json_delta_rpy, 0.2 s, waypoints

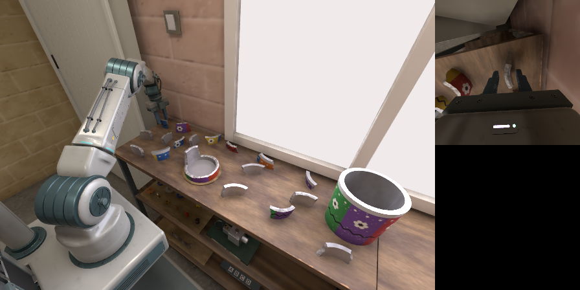R 597 394 50, 4 -9 -100, 100 -7 4, 38. Camera 35 -432 579, 63 50 -60, 61 -80 -2

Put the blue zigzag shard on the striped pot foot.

{"arm": {"position": {"x": 1.7, "y": -1.3, "z": -19.2}, "rotation": {"roll": 0.2, "pitch": -0.5, "yaw": 0.0}}}
